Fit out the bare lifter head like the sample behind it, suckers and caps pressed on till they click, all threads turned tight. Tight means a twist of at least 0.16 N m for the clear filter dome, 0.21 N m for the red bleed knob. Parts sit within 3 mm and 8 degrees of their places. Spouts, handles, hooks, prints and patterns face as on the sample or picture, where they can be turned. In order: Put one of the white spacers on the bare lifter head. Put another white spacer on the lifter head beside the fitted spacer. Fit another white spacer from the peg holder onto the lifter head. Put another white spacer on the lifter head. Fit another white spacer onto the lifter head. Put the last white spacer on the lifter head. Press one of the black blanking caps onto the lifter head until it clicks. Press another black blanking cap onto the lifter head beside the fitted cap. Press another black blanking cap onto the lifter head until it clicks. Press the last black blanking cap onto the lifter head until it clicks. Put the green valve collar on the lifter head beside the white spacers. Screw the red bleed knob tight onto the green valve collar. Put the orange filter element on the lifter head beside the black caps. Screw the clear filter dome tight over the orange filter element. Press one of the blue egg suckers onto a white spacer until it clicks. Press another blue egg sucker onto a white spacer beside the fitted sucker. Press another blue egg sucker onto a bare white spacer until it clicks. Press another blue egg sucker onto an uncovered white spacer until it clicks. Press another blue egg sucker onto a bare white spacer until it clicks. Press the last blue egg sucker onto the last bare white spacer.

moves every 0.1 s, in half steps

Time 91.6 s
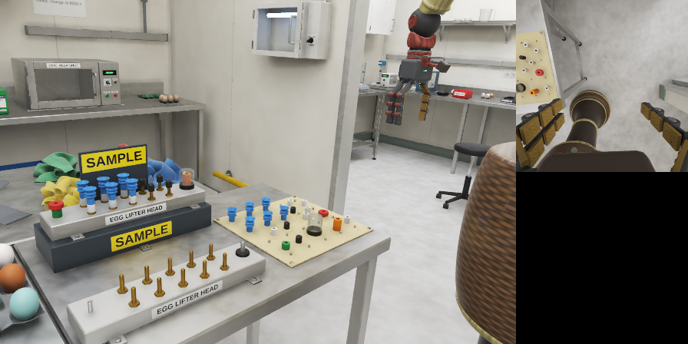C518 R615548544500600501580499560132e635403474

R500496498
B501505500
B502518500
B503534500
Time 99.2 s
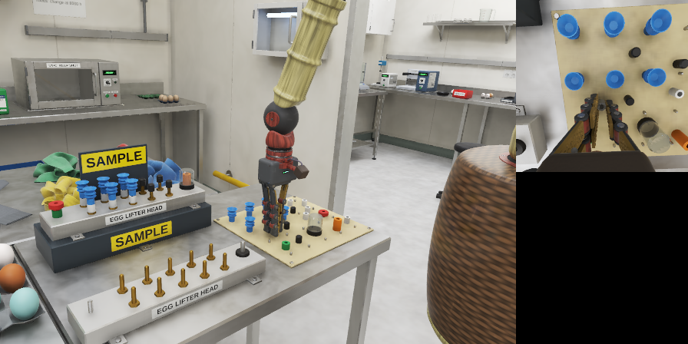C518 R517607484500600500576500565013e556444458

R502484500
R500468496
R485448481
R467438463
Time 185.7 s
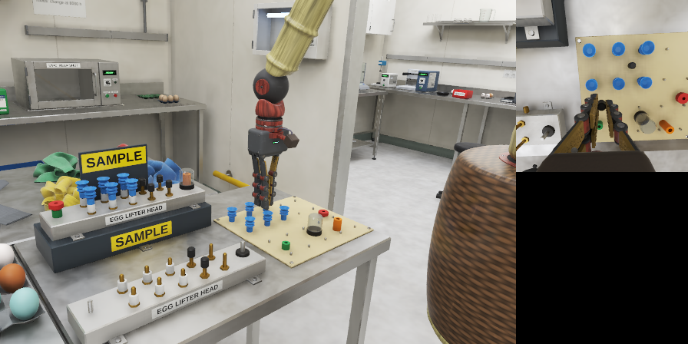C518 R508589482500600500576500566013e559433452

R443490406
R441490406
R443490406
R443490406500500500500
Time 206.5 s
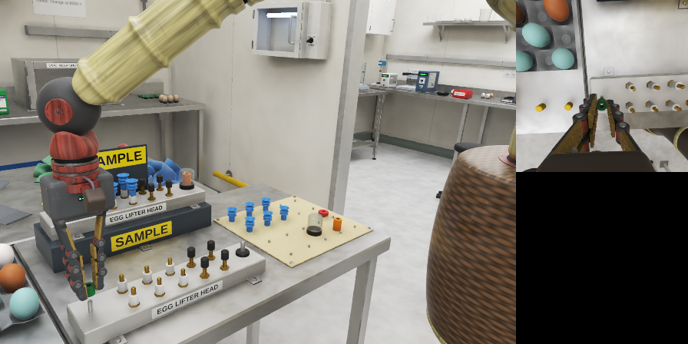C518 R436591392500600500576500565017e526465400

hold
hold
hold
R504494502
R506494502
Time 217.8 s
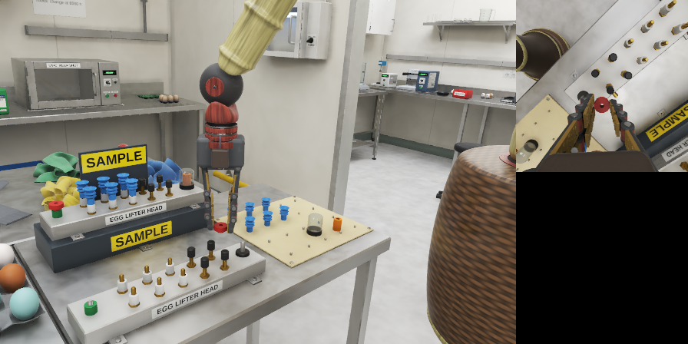C518 R483586442501600501400501493028e548434429

R423496415498464502500
R421496417498464502500
R423496417500466502500
R423496415500466502500
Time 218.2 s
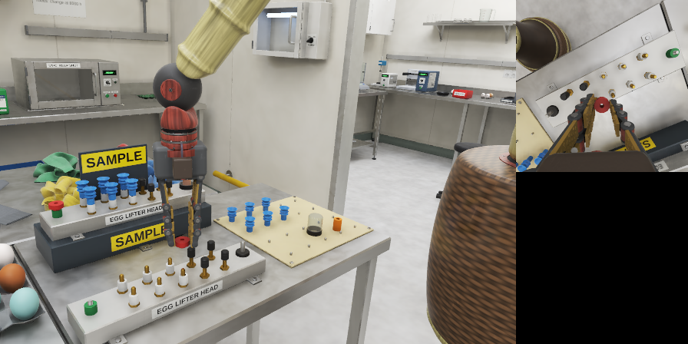C518 R466586424501600501405501468028e540441418

R423496415498466502500
R423494415498468502500
R425496417498472502500
R427496419500478502500
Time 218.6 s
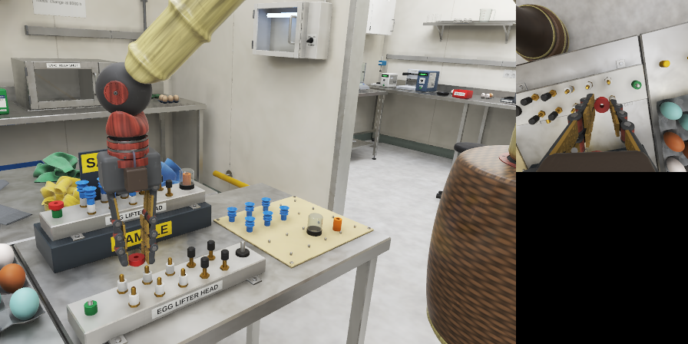C518 R449586406501600501415501448028e533450408

R431500423500484502500
R442508434498490502500
R458516450498494502500
R475518471
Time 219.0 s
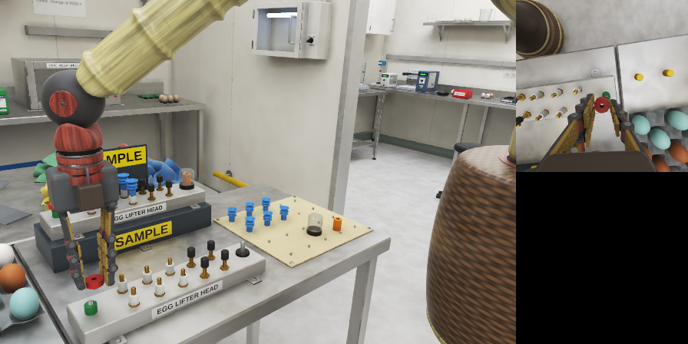C518 R437589393501600500419501442028e527462401

R490514488
hold
R504498500
hold
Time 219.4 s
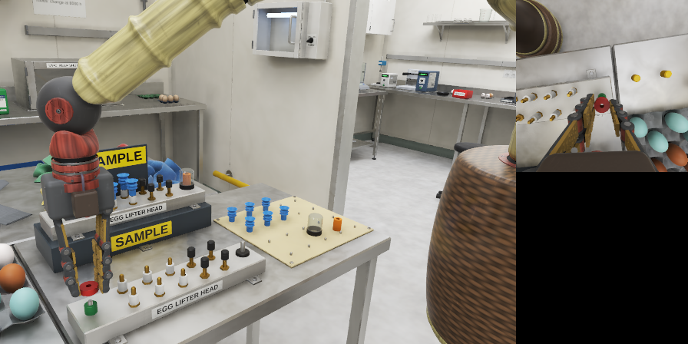C518 R436590392500600500418500442028e526465400

hold
hold
hold
hold
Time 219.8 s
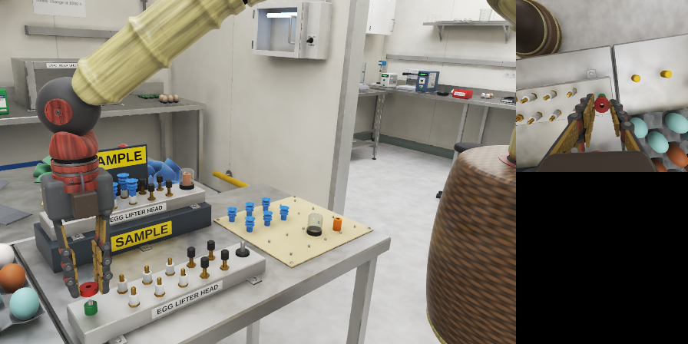C518 R436591392500600500418500442028e526465400

R506494500
hold
hold
hold
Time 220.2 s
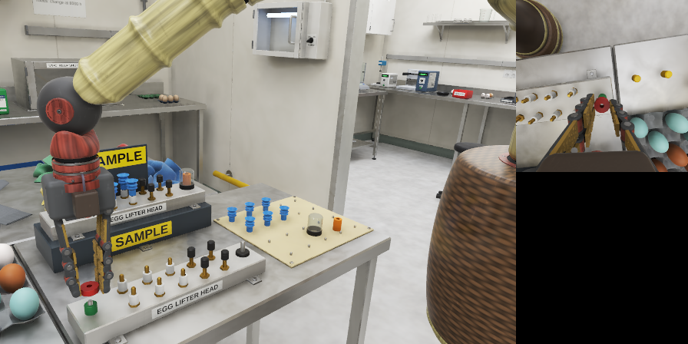C518 R436590392500600500418500442028e526465400

R502504500
R502510500
R502512500
R502506500
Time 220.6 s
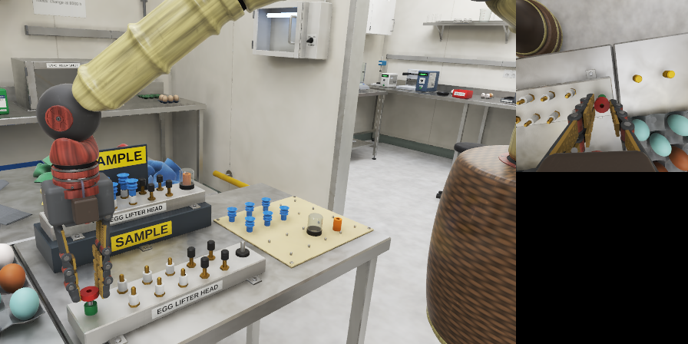C518 R436593392500600500418500442028e525467400

R504504498
R504502498
hold
R504500500
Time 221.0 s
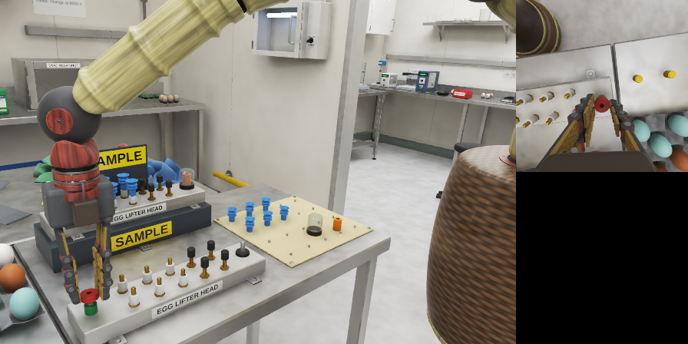C518 R436594392500600500418500442028e525468400

hold
hold
R504500500500546500500
R504500500500592500500
R504500498500614500500
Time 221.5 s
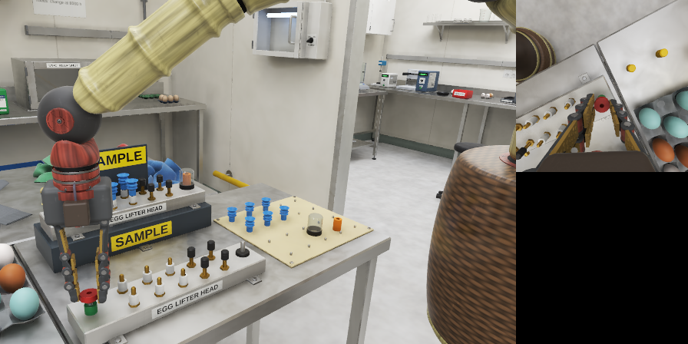C518 R436594392500600500402500480028e525468400

R504502498500616500500
R504500500500614500500
R504500500502614500500
R504500500502616500500
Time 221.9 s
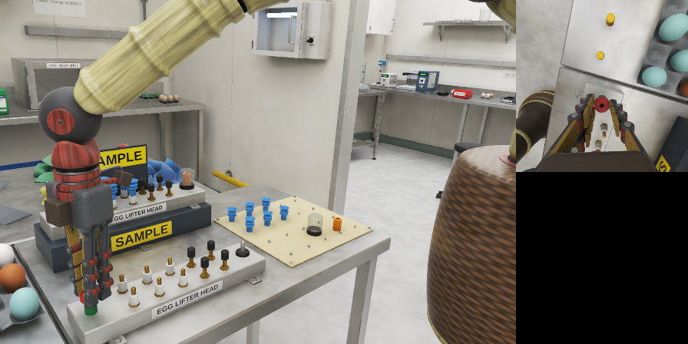C518 R436594392500600500419500559028e525468400

R504500498500616500500
R504500500500616500500
R502500500500616500500
R502500500502616500500
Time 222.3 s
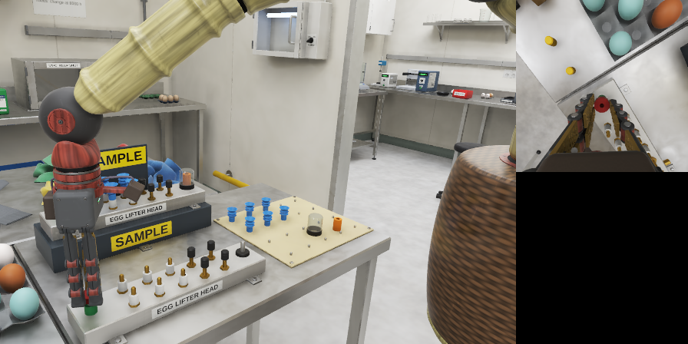C518 R436594392500600500490500600028e525468400

R502500500502614500500
R502500500502614500500
R502500500502616500500
R502500500502616500500
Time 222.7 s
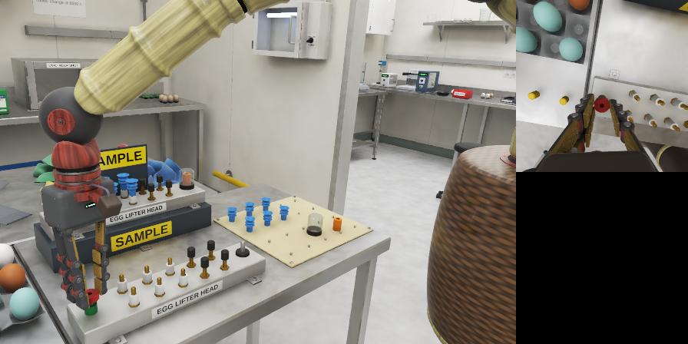C518 R436594392500600500567500574028e525468400

R502500500502616500500
R502500500502616498500
R502500500502614498500
R502500500502614498500
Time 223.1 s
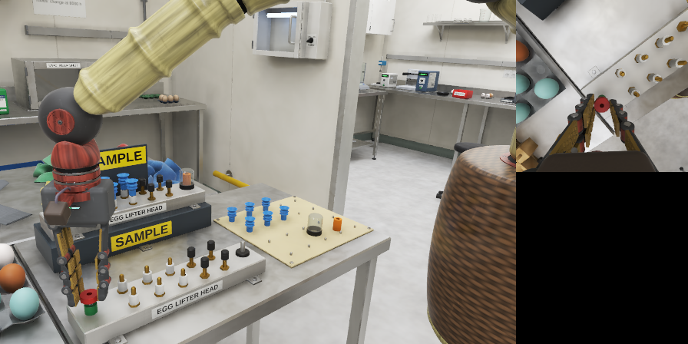C518 R436594392500600500600500501028e525468400

R502500500502616500500
R504500500502616500500
R504500500502616500500
R504500500502614500500
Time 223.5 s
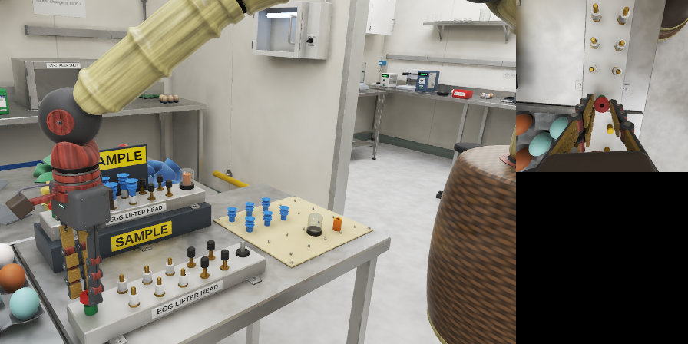C518 R436594392500600500568500426028e525468400

R504500500500608500500
R504500500500570500500
hold
hold
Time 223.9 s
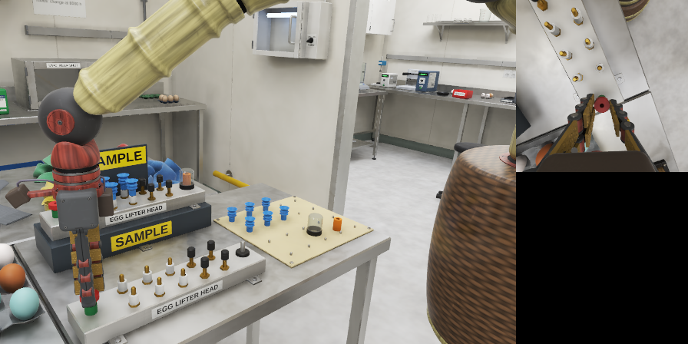C518 R436594392500600500533500406028e525468400

hold
R504500500500502500511
hold
hold
hold
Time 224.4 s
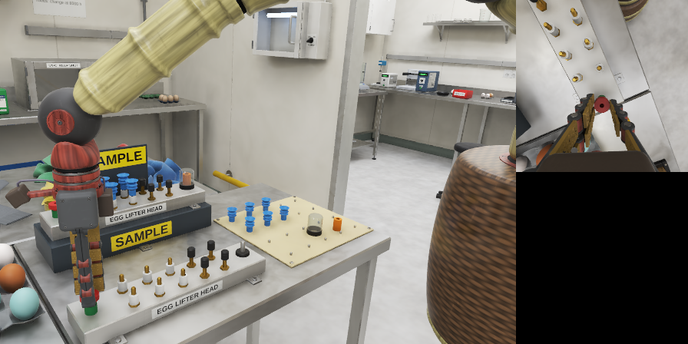C518 R436594392500600500532500405028e525468400

hold
hold
R504492500
hold
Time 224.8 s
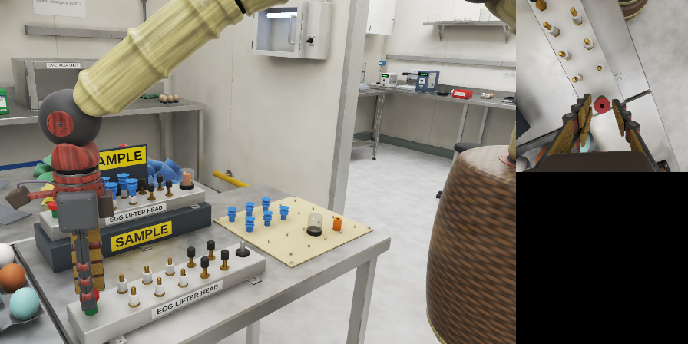C518 R436595392500600500532500405039e525468400

R504494500500474500500
R504496500500430500500
R502496500500400502500
R502496498500388502500
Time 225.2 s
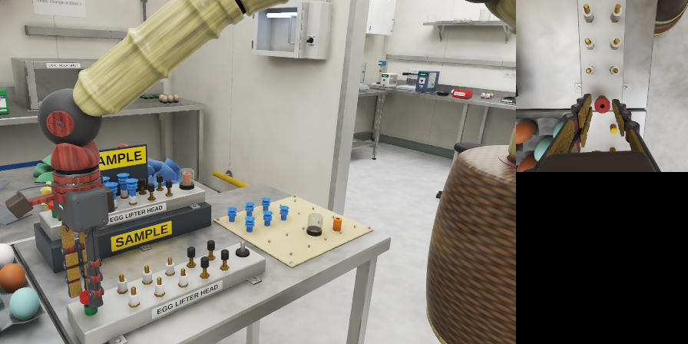C518 R436595392500600500576500434039e525468400

R504494498500386500500
R504494500500386500500
R504496500498388500500
R504496500498388500500
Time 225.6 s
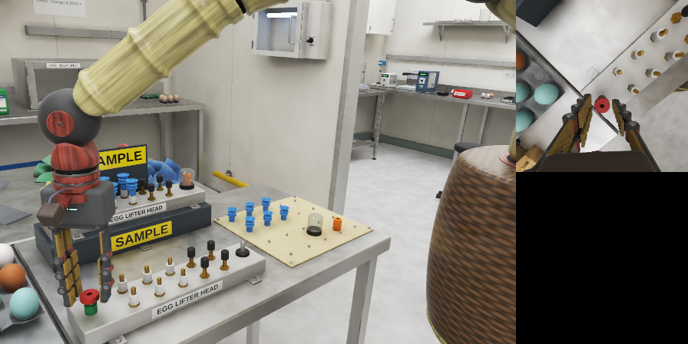C518 R436595392500600500599500511039e525468400

R504496500498386500500
R504494500500386500500
R504496500500388500500
R504496500498388500500
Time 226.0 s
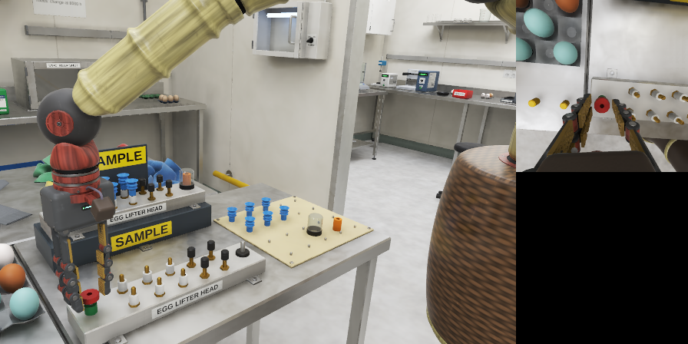C518 R436594392500600500567500574039e525468400

R504496500498386500500
R502494500498386502500
R504494500500386502500
R504496500500388502500
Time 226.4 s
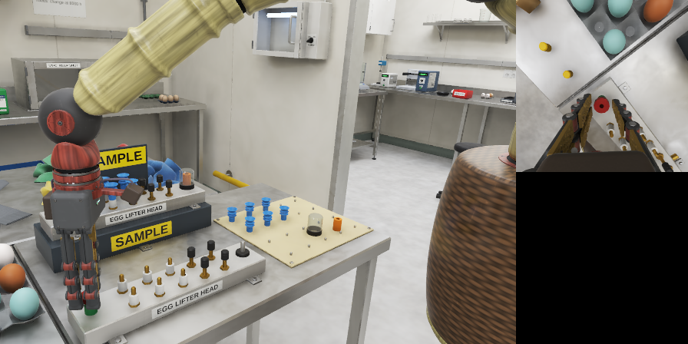C518 R436594392500600500480500598039e525468400

R504496498500388500500
R502494498500386500500
R502494500498386500500
R504496500498386500500
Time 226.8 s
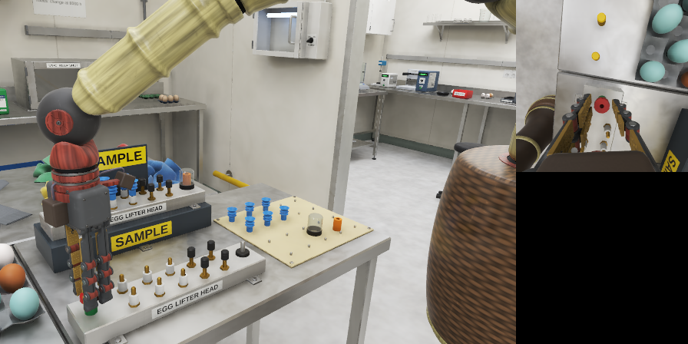C518 R436594392500600500414500551039e525468400

R504496500500388500500
R504496500500388502500
R504494500498386502500
R504496500498386500500
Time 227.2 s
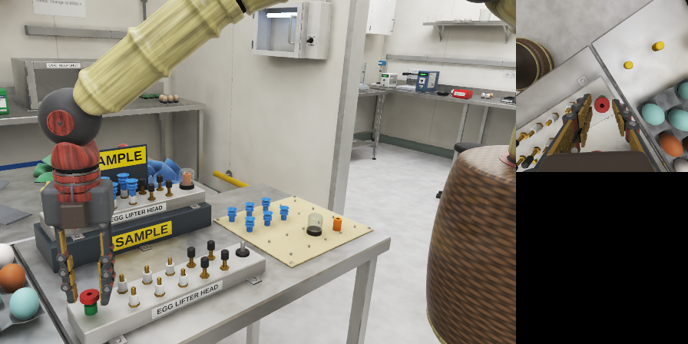C518 R436594392500600500404500471039e525468400

R504494500500386500500
R504496498500388502500
R504496498498388502500
R504496500498386500500
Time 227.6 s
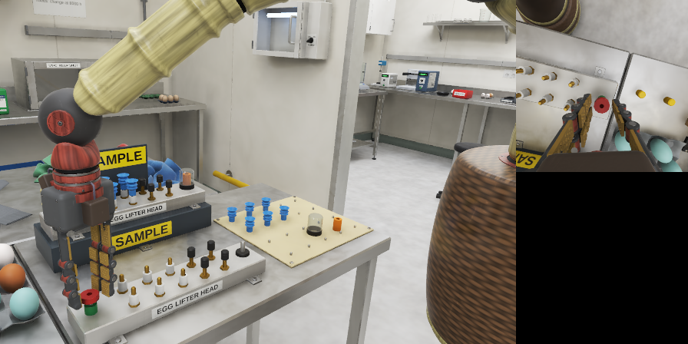C518 R436594392500600500456500410039e525467400

R504494500500410500500
R502494500500456500500
hold
R504496500
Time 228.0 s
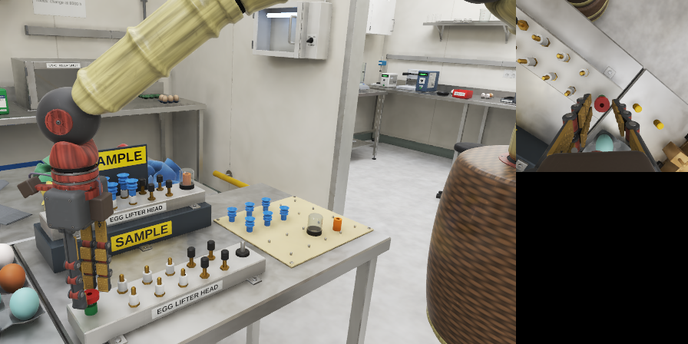C518 R436594392500600500485500401039e525468400

R506496500500500500461
R504496500
hold
hold
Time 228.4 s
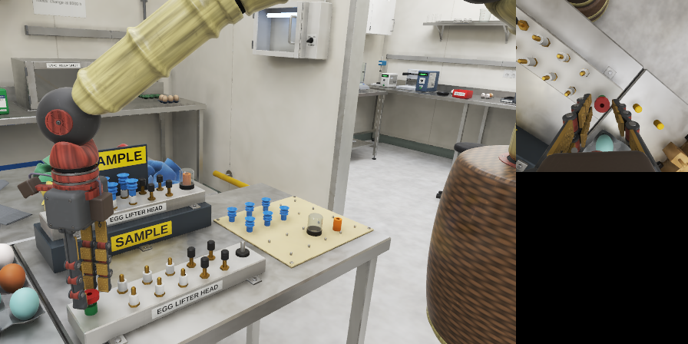C518 R436594392500600500485500401037e525468400

hold
hold
hold
hold
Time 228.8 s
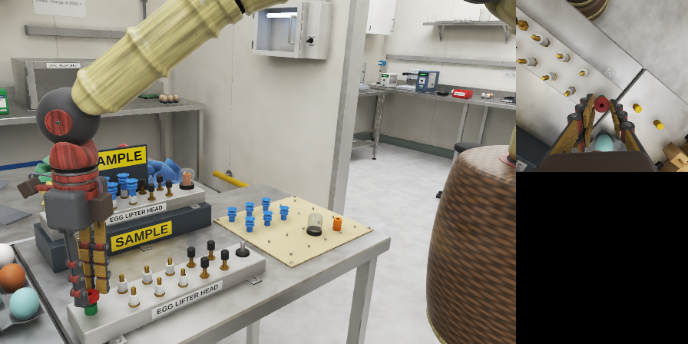C518 R436594392500600500485500401028e525468400

hold
hold
hold
hold
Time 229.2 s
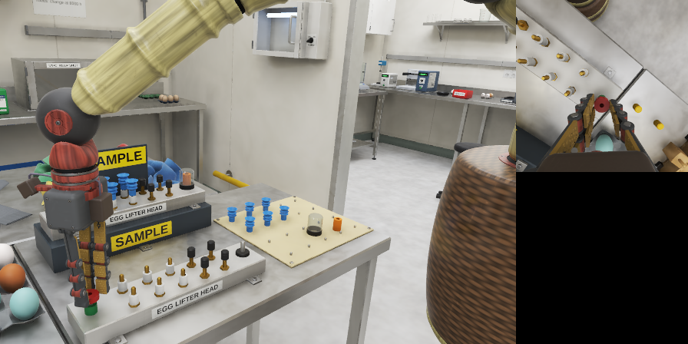C518 R436594392500600500485500401027e525468400

R504496500500546502500
R504496500500592502500
R504496500500612500500
R504496500500614500500
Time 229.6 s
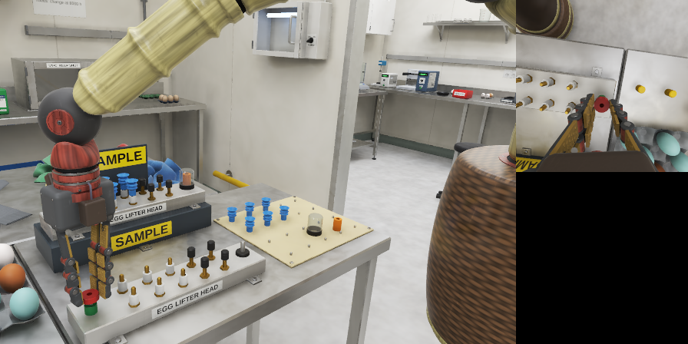C518 R436594392500600500430500429027e525468400

R504496500502614500500
R504496500502614500500
R504496498502614500500
R504496498500614498500
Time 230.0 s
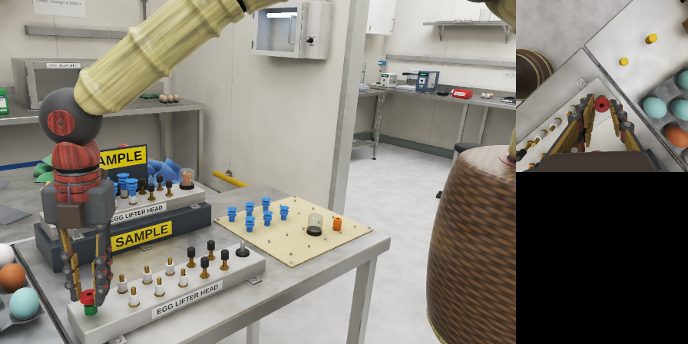C518 R436594392499600500400499504027e525467400

R504496498500612498500
R504496498500612500500
R504496498500614500500
R502496498500614498500
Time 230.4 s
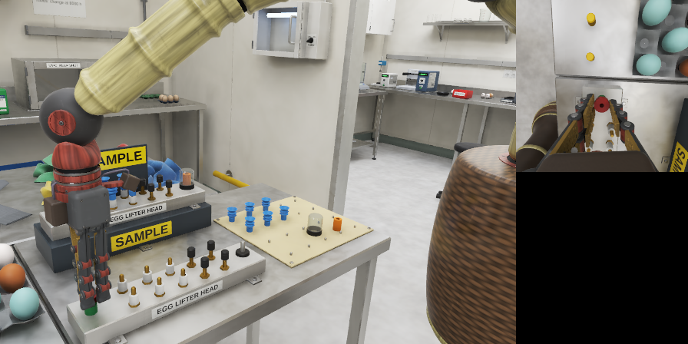C518 R436594392500600500436500576027e525467400

R502496498500614498500
R502496498500614500500
R502496498500614500500
R502496500502614500500
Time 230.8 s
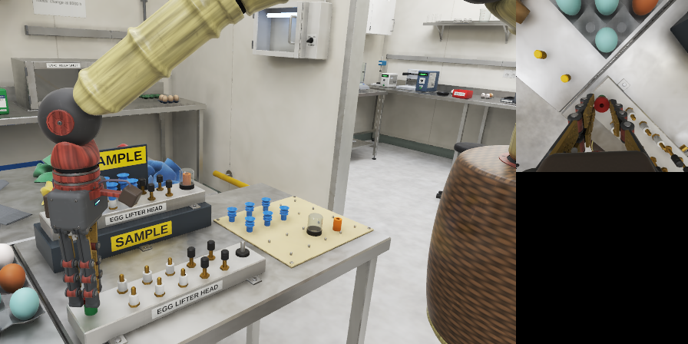C518 R436594392500600500513500599027e525468400

R502496500502614500500
R502496500502614500500
R502496500502614500500
R502496500502614500500
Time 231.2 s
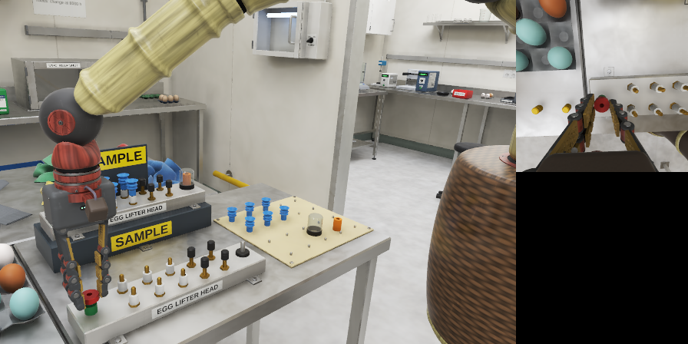C518 R436594392500600499582501557027e525468400

R502496500502612500500
R502496500502612498500
R502496500502614498500
R502496500502614498500
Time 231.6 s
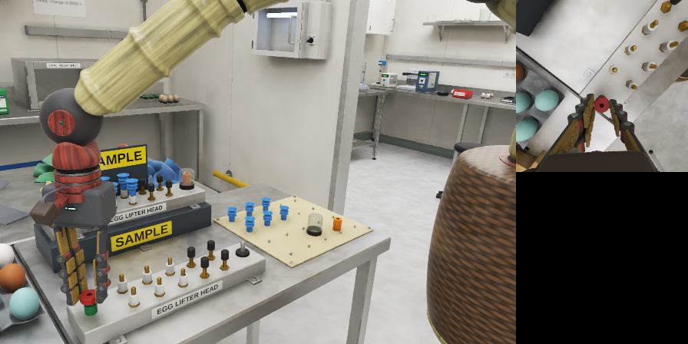C518 R436594392499600499599500489027e525467400

R502496500502614498500
R504496500502614498500
R504496500502614500500
R504496500500606500500
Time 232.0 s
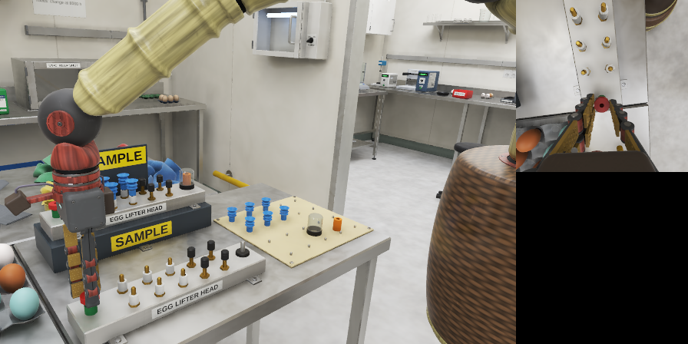C518 R436594392500600500550500414027e525468400

R504496500500566500500
R504496500502526500500
hold
R504496500500500500500
hold
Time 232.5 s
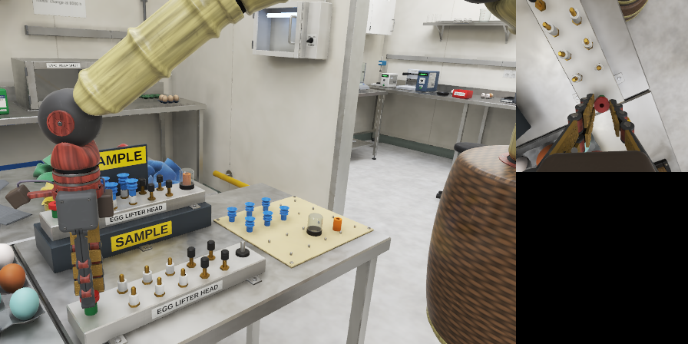C518 R436594392500600500532500405027e525468400

hold
R504496500500500500511
hold
hold
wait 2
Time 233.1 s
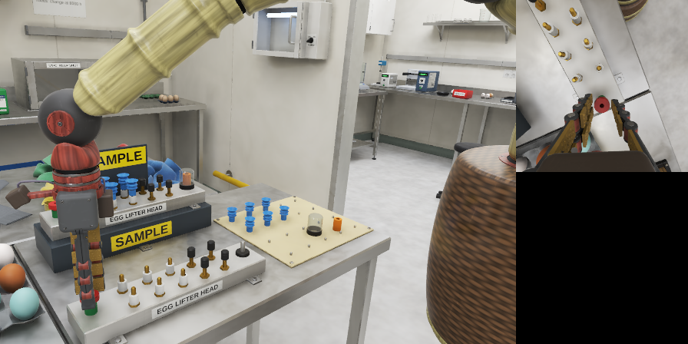C518 R436595392500600500532500405038e525468400

hold
R504496500500492500500
R504496500500454500500
R504496500500412500500
